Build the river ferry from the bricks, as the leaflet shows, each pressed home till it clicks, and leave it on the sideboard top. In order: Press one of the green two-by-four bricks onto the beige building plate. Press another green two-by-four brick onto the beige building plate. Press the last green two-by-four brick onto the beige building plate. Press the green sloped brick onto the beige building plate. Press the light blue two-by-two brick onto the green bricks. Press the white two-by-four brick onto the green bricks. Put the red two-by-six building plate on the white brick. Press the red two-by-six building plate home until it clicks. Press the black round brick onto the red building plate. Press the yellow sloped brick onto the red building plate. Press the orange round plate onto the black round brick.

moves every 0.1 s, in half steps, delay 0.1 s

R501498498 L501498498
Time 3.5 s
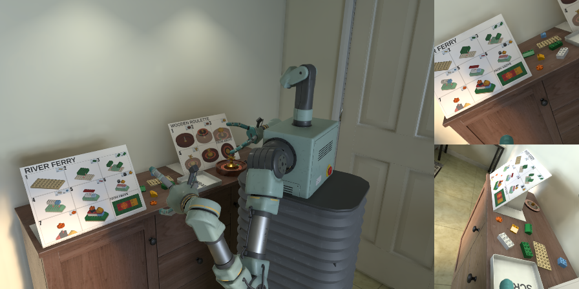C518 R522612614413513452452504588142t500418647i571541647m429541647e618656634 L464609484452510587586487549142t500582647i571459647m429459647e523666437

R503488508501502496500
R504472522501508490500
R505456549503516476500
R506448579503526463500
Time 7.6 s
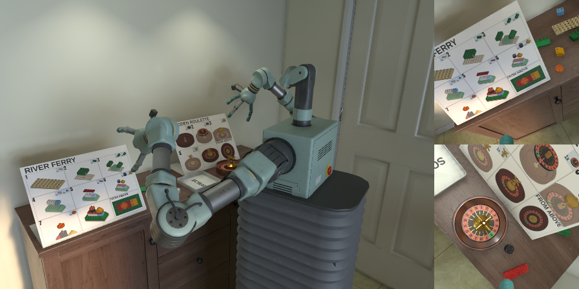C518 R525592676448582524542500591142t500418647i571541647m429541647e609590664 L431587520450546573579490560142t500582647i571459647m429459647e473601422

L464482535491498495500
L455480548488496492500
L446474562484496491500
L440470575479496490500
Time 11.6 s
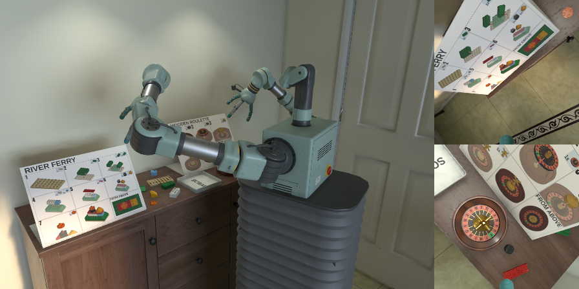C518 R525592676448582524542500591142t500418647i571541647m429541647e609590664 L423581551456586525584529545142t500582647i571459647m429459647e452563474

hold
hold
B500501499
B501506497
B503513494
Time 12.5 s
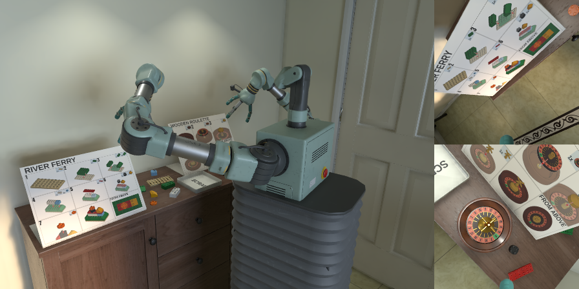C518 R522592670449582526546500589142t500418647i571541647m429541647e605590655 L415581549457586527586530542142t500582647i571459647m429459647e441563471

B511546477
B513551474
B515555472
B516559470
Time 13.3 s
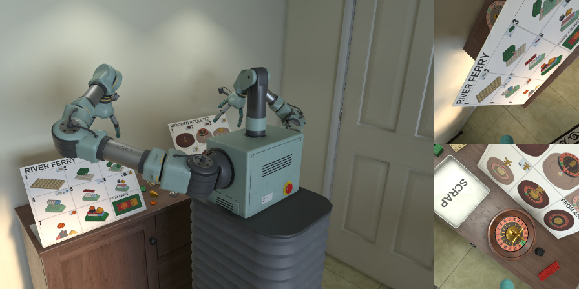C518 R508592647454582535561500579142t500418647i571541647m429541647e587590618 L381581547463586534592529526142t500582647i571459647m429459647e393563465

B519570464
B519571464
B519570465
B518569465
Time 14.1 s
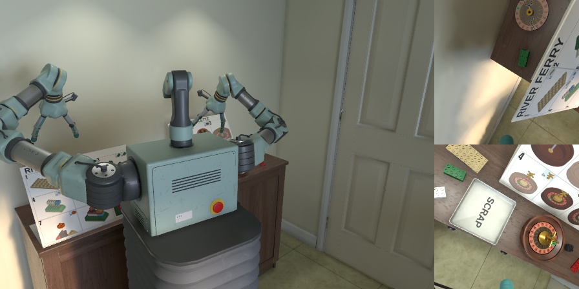C518 R486592624462582543576500565142t500418647i571541647m429541647e558590579 L341581551471586541595529507142t500582647i571459647m429459647e337563469

B513551474
B512545477
B510540480
B508534483
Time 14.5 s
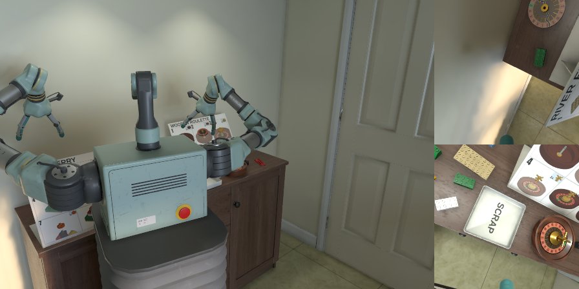C518 R477592617466582546580500560142t500418647i571541647m429541647e546590567 L328581555474587543596529500142t500582647i571459647m429459647e318563474

B506527486
B505520489
B503513493
B501506497
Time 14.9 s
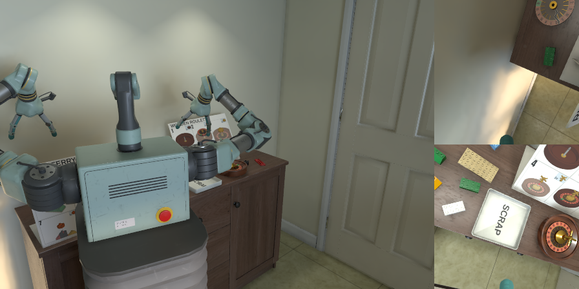C518 R473592614467582547582500557142t500418647i571541647m429541647e541590562 L322581557475587544596529497142t500582647i571459647m429459647e309563476

hold
hold
Lt500500499i497502500m503502500
Lt500492503i485508505m515508505
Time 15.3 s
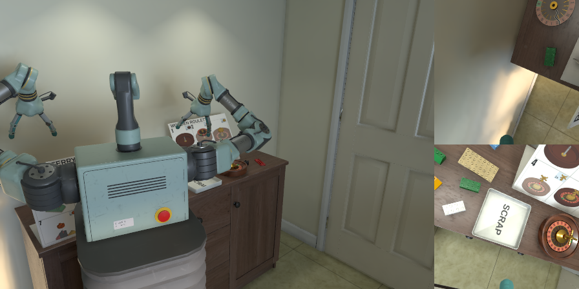C518 R474592614467582547582500557142t500418647i571541647m429541647e541590562 L323581557475586544595530497142t500582646i570459647m430459647e309563476

Lt500491503i481511506m519511506
Lt500491502i481511504m519511504
Lt500495501i481511503m519511503
Lt500495500i481511501m519511501
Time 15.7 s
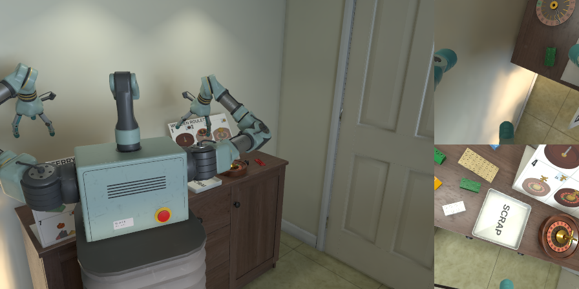C518 R474592614467582547582500557142t500418647i571541647m429541647e540590562 L322581557475587543596529497107t500572649i549472652m451472652e309563476

Lt500494500i481511499m519511499
Lt500493500i481511498m519511498
Lt500492500i482510497m518510497
Lt500490499i485509497m515509497
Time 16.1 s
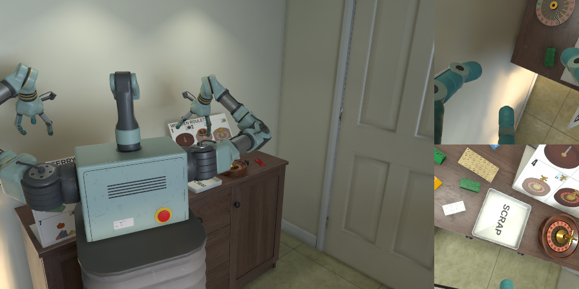C518 R474592614467582547582500557142t500418647i571541647m429541647e541590562 L322581557475586543596529497068t500564649i527485651m474485651e309563476

Lt500489499i486508497m514508497
Lt500489498i487508497m513508497
Lt500492498
hold
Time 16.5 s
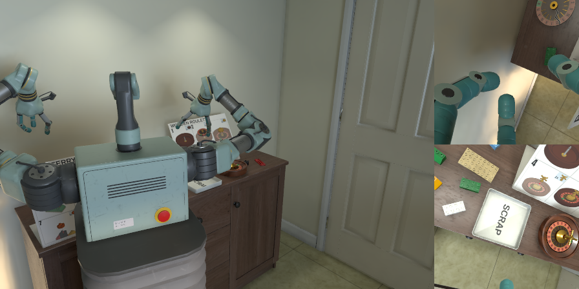C518 R474592614467582547582500557142t500418647i571541647m429541647e541590562 L322581557475586543596529497035t500550647i511494648m489494648e309563476

L491504496498506498500
L475514493498514491500
L453534489495528485500
L433558487494542477500
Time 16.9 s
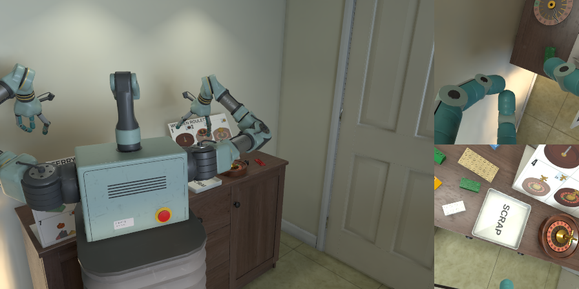C518 R474592614467582547582500557142t500418647i571541647m429541647e541590562 L319583557481588544596526490030t500549647i509495647m491495647e307566474

L421584485495554471500
L419604487498560467500
L428622492500560467500
L443634497504556470500
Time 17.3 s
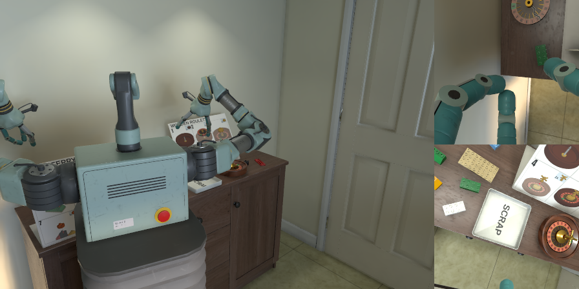C518 R474592614467582547582500557142t500418647i571541647m429541647e541590562 L308599555510590542591509459030t500549647i509495647m491495647e302578467

L465646503504544476500
L486652508505530485500
L508656512503516493500e503596507
L528656515e507596507
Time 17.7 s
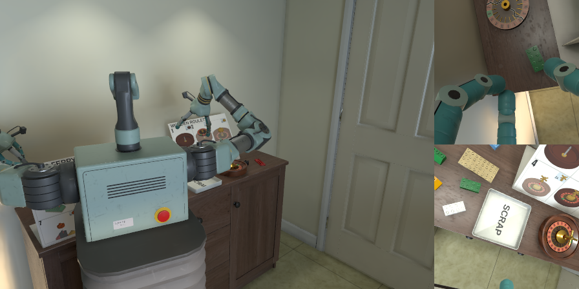C518 R474592614467582547582500557142t500418647i571541647m429541647e541590562 L304624557529587540581500442030t500549647i509495647m491495647e302592466

L540650516e509588504
L542636516e511574506
L537614511e513566509
L527592507e513554509
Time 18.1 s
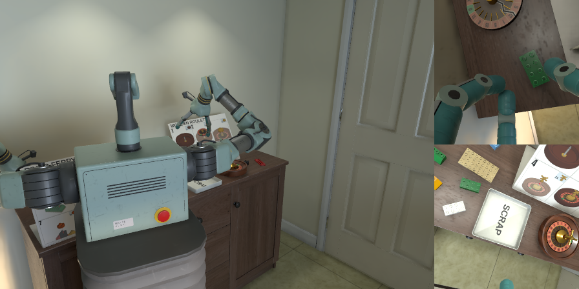C518 R474592614467582547582500557142t500418647i571541647m429541647e541590562 L310647560529587540581500441030t500549647i509495647m491495647e303605466

L518562503e510538510
L508534500e505516507
L504512499e503506507
hold
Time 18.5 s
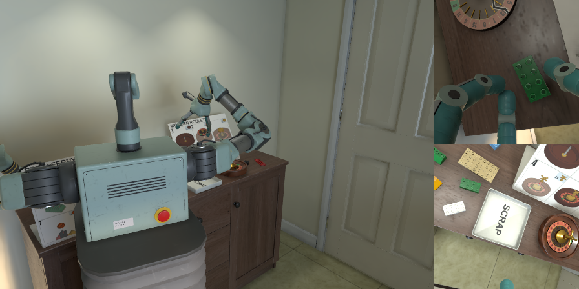C518 R474592614467582547582500557142t500418647i571541647m429541647e541590562 L312656560529587540581500441030t500549647i509495647m491495647e304610466

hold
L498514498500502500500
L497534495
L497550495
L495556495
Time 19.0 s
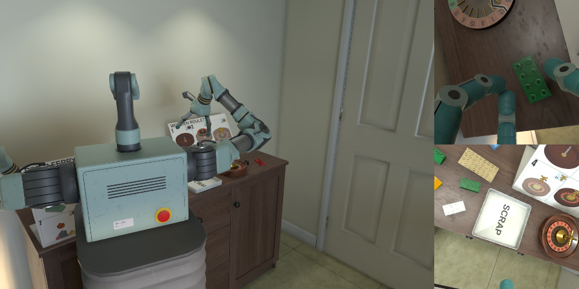C518 R474592614467582547582500557142t500418647i571541647m429541647e541590562 L312659560530587540580500440030t500549647i509495647m491495647e304612466

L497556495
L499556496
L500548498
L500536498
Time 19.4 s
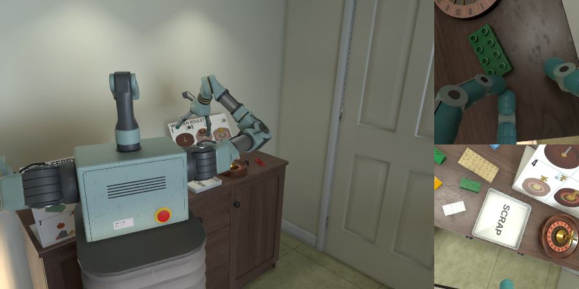C518 R474592614467582547582500557142t500418647i571541647m429541647e540590562 L311668560530587540580500440030t500549647i509495647m491495647e306616466

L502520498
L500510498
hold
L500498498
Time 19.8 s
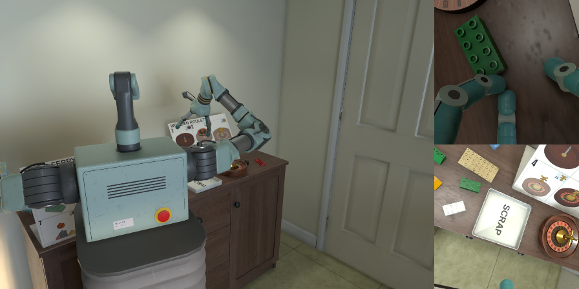C518 R474592614467582547582500557142t500418647i571541647m429541647e540590562 L311672560530587540580500440030t500549647i509495647m491495647e306617467

hold
hold
L500484498
L500472498
L500456498
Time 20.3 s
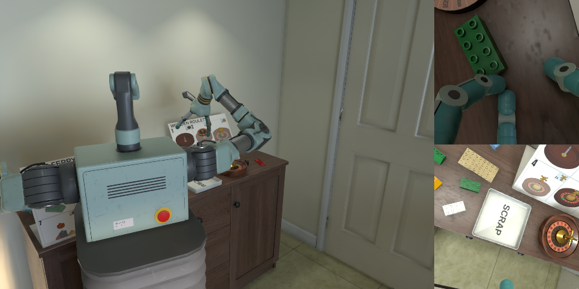C518 R474592614467582547582500557142t500418647i571541647m429541647e541590562 L311671560530587540580500440030t500549647i509495647m491495647e306617466

L501446496
L501446496
L502452498
L500470498
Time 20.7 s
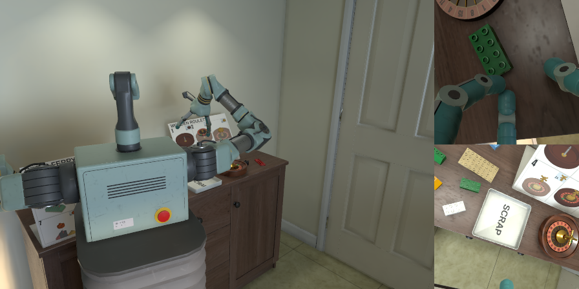C518 R474592614467582547582500557142t500418647i571541647m429541647e541590562 L311663560530587540580500440030t500549647i509495647m491495647e305613466

L500482498
hold
hold
hold
L503494515
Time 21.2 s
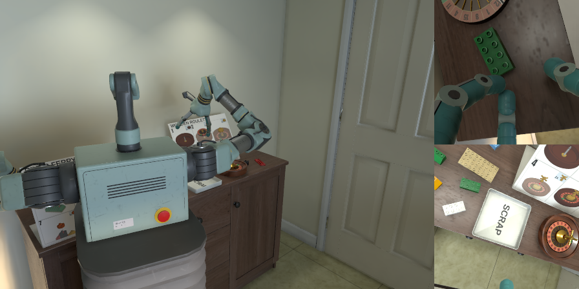C518 R474592614467582547582500557142t500418647i571541647m429541647e541590562 L311661560530587540580500440030t500549647i509495647m491495647e304612466

L506490534502498498500
L508490554
L510494567502496498500
L510500565
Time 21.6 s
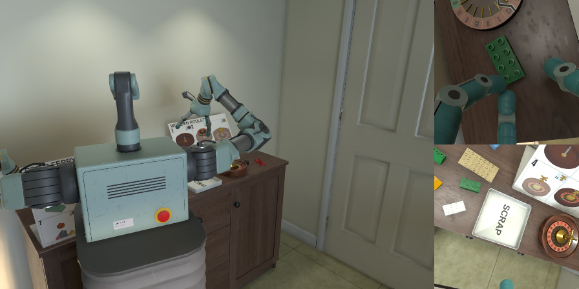C518 R474592614467582547582500557142t500418647i571541647m429541647e540590562 L312660567530586541581500441030t500549647i509495647m491495647e307611473

L508504554
L504502533
hold
hold
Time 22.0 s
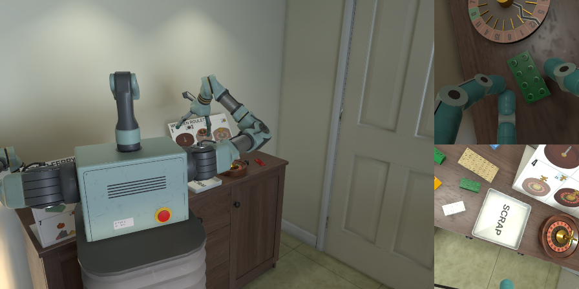C518 R474592614467582547582500557142t500418647i571541647m429541647e541590562 L313661574530586541581500442030t500549647i509495647m491495647e310611481

hold
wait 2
L502512498500498500500
L500528498
L500546498
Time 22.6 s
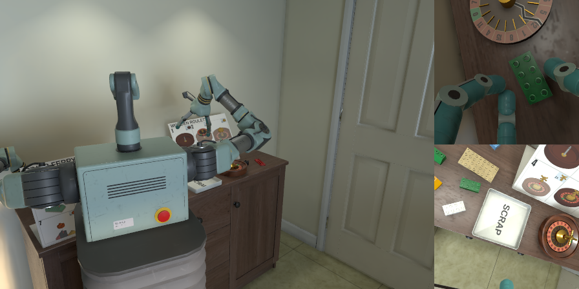C518 R474592614467582547582500557142t500418647i571541647m429541647e541590562 L313662575530586541582500442030t500549647i509495647m491495647e310612481

L501552496
L501546496
L503536496
L500520498
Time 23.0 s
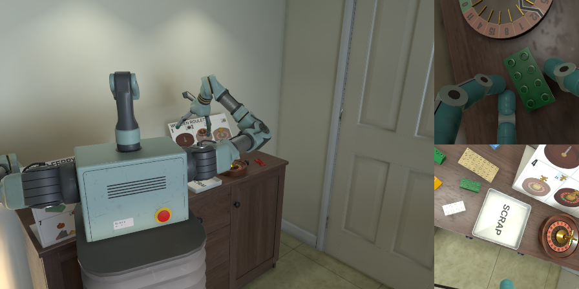C518 R474592614467582547582500557142t500418647i571541647m429541647e541590562 L313670574529586541582500442030t500549647i509495647m491495647e311616481

L500508498
hold
hold
hold
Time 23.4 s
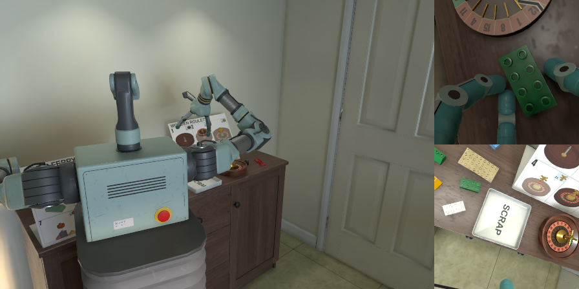C518 R474592614467582547582500557142t500418647i571541647m429541647e541590562 L313672575529586542582500442030t500549647i509495647m491495647e312617481

Lt500495500i495503500m505503500
hold
L500498498t500495500
Lt500495500
Lt500495500
Lt500494499i490505494m510505494
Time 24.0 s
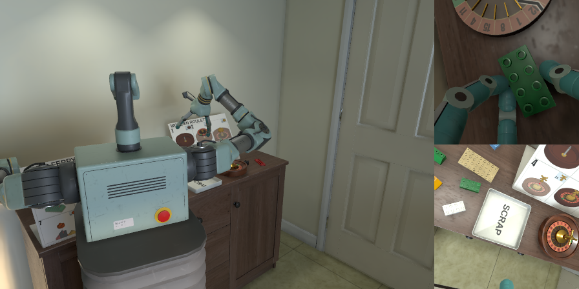C518 R474592614467582547582500557142t500418647i571541647m429541647e541590562 L313672575529586541582500442022t500542647i507497648m493497648e312617481

Lt500483496i476513483m524513483
Lt500472491i466519469m534519469
Lt500469488i464519464m536519464
Lt500468488i463519464m537519464
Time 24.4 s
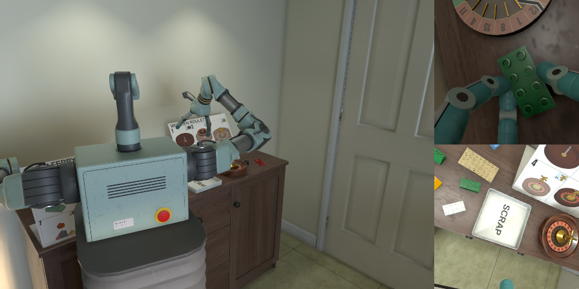C518 R474592614467582547582500557142t500418647i571541647m429541647e541590562 L313672575529586541582500442018t500540646i505499647m495499647e312617481

Lm536519465
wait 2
L501494496
L501486496
L501466496
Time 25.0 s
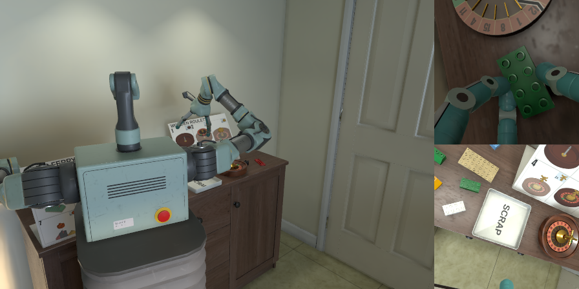C518 R474592614467582547582500557142t500418647i571541647m429541647e541590562 L313672575529586541582500442017t500540646i505499647m495499647e312617481

L501442496
L501408496500498500500e489462502
L501378496498494502500e487446504
L499352494498488502500
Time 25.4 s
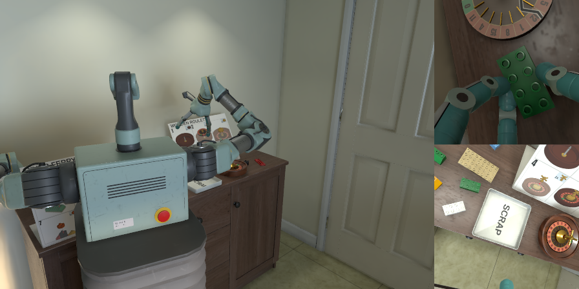C518 R474592614467582547582500557142t500418647i571541647m429541647e541590562 L313663574529586542582500443017t500540646i505499647m495499647e310611480

L496338491496482501500
L492334486494474501500
L489334484491466502500
L486338477491454502500
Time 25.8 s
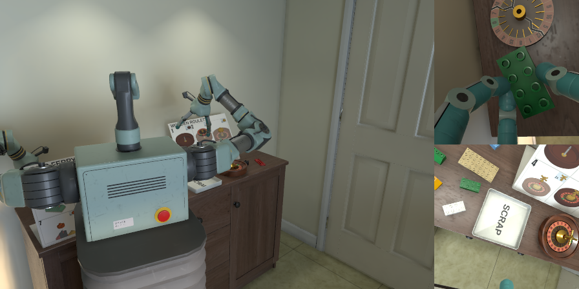C518 R474592614467582547582500557142t500418647i571541647m429541647e541590562 L312637573524588542588499452017t500540646i505499647m495499647e307597479

L483342472491444504500
L478352467491428504500
L475364463493416505500
L471386460499408506500e502436490
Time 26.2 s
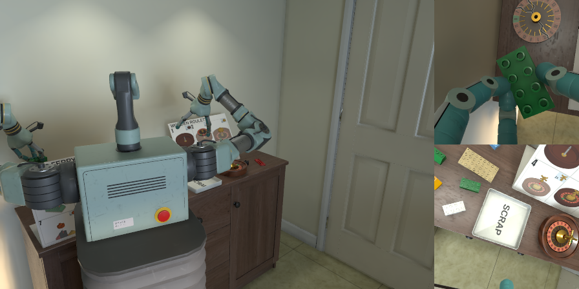C518 R474592614467582547582500557142t500418647i571541647m429541647e541590562 L308612569507590543599500483017t500540646i505499647m495499647e306582478

L469406460503404505500e503450494
L471432462507410505500
L474452465511418506500
L479472472511436506500
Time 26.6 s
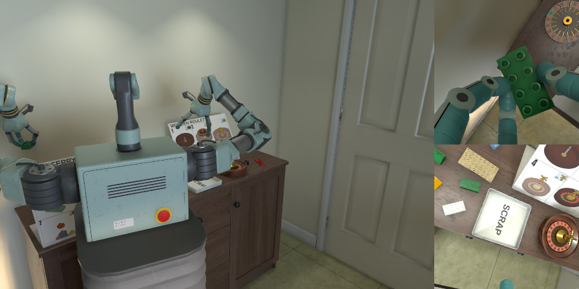C518 R474592614467582547582500557142t500418647i571541647m429541647e541590562 L302598563482589541594502535017t500540646i505499647m495499647e306575475

L484486479509452504500
L490494486508472501500
L496498491504486501500
hold
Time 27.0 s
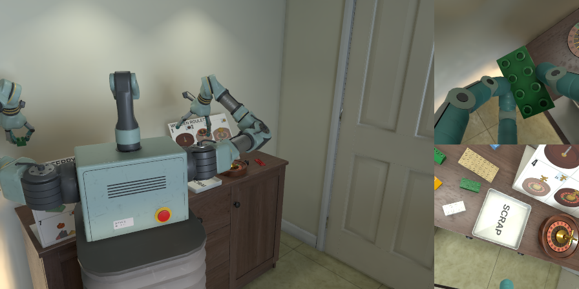C518 R474592614467582547582500557142t500418647i571541647m429541647e541590562 L299595560470587540582502558017t500540646i505499647m495499647e305574474

hold
hold
hold
B501498500
B501493501
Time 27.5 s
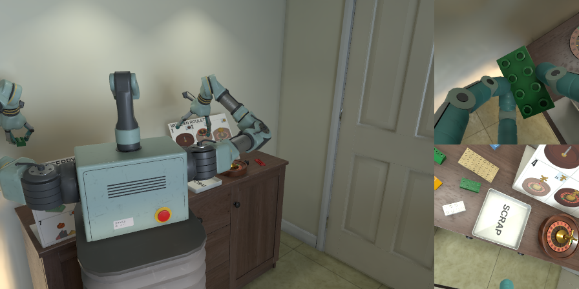C518 R474592614467582547582500557142t500418647i571541647m429541647e541590562 L299595560469587540581502559017t500540646i505499647m495499647e305574474

B502487503
B503481504
B504475505
B504470506
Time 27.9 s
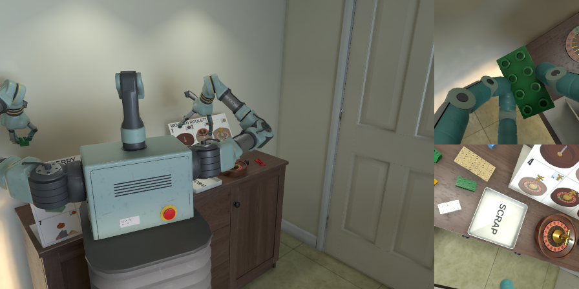C518 R478592619467582547582500558142t500418647i571541647m429541647e546590567 L304596562469587539580502560017t500540646i505499647m495499647e312574477

B505466507
B506461508
B507456509
B507452510
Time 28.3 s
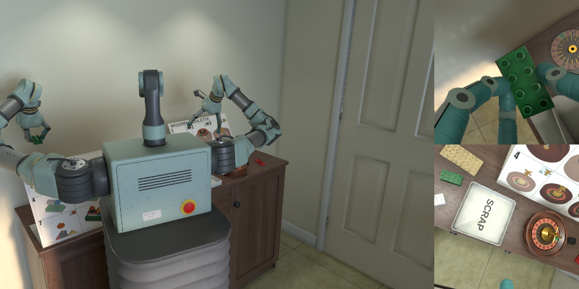C518 R488592628466582546580500560142t500418647i571541647m429541647e557590579 L316596568468587539579502561017t500540646i505499647m495499647e325574483

B508448511
B508444511
B509441512
B509438513
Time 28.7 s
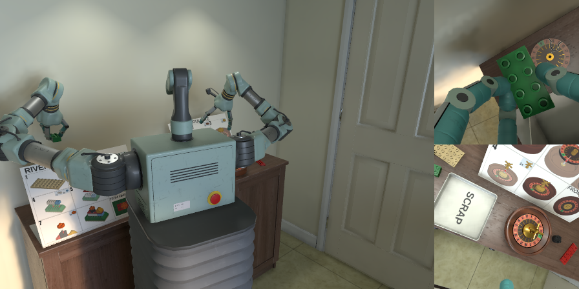C518 R502592643464582545578500562142t500418647i571541647m429541647e573590596 L332596577467587537577502564017t500540646i505499647m495499647e344574492

B510435513
B510433513
B511431514
B511430515
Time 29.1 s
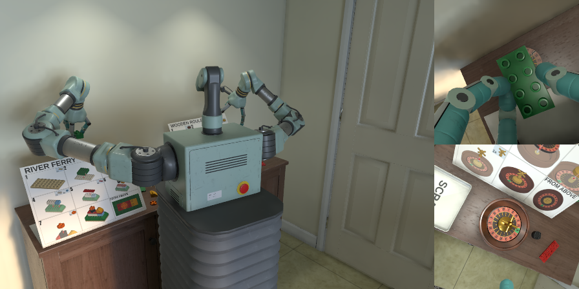C518 R519592661462582543575500566142t500418647i571541647m429541647e591590617 L351595589465587536574502567017t500540646i505499647m495499647e366574504

B511428515
B511428515
B512427515
B512428515
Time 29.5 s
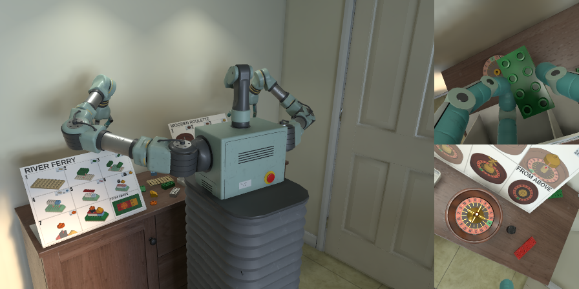C518 R536592682460582542572500569142t500418647i571541647m429541647e609590641 L372595602464587534571502570017t500540646i505499647m495499647e390574518

B511428515
B511430514
B511431514
B510433514
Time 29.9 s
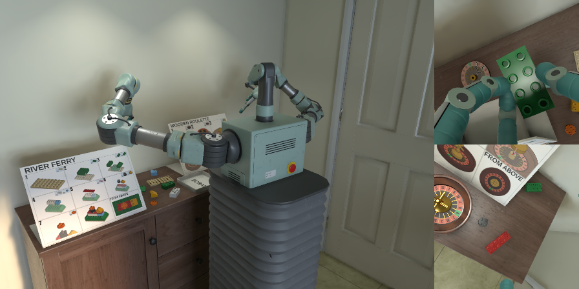C518 R551592703458582540569500572142t500418647i571541647m429541647e627590665 L391595616462587533568502573017t500540646i505499647m495499647e413574533

B510435513
B509438512
B509440512
B508444512
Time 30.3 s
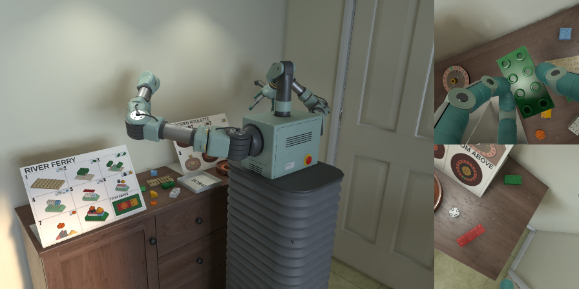C518 R564592723457582538567500575142t500418647i571541647m429541647e641590687 L408595629461587531565502576017t500540646i505499647m495499647e433574547

B508448511
B507452510
B507456509
B506461508
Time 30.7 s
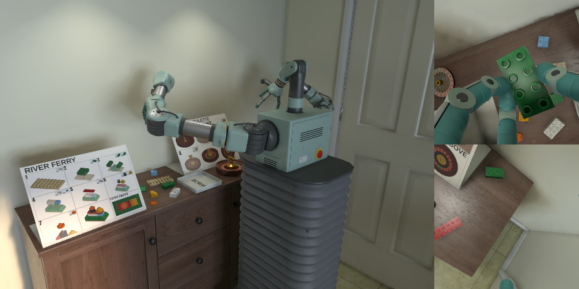C518 R574592738456582537564500577142t500418647i571541647m429541647e652590705 L420595640460587530563502578017t500540646i505499647m495499647e448574558

B505466507
B504471506
B504476505
B503481504
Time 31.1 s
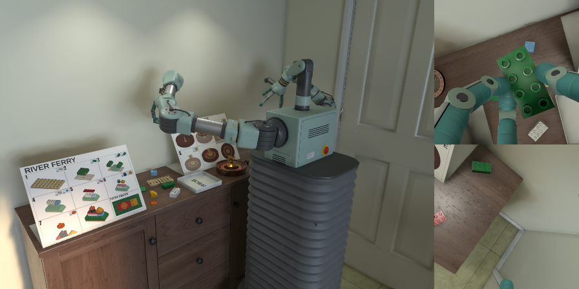C518 R580592747455582536563500578142t500418647i571541647m429541647e658590716 L428595646459587529561502579017t500540646i505499647m495499647e457574565

B502486503
B501492502
hold
hold
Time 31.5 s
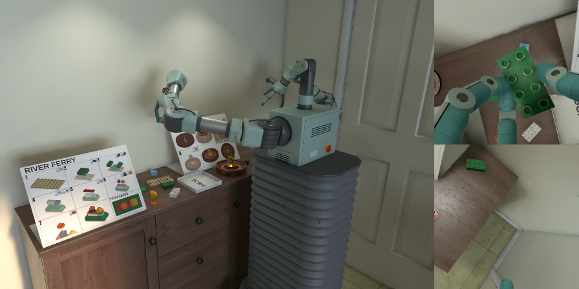C518 R581592750455582536562501578142t500418647i571541647m429541647e660590719 L430595648459587529561502579017t500540646i505499647m495499647e460574567

L499502493499486497500
L501506494499468493500e506476519
L505516494498446490500e509462530
L505530491497426489500e513456536
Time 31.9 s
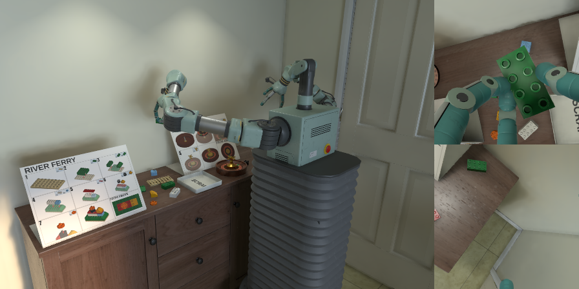C518 R581592750455582536562500578142t500418647i571541647m429541647e660590719 L429597647458588523549501587017t500540646i505499647m495499647e460572569

L504552488497412492500e515458546
L501574485498402495500e514472555
L500600482498402499500e512492560
L500622482498406504500e508518563
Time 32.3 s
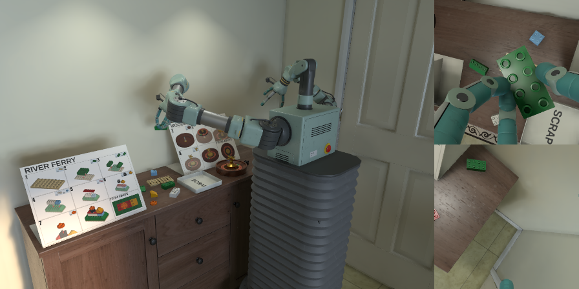C518 R581592750455582536562500578142t500418647i571541647m429541647e660590719 L430608645456590499500501600017t500540646i505499647m495499647e462566576

L501642485498418508500e504542563
L502656488499430511500e502558557
L500664491499446511500
L502666492500460509500e501584546
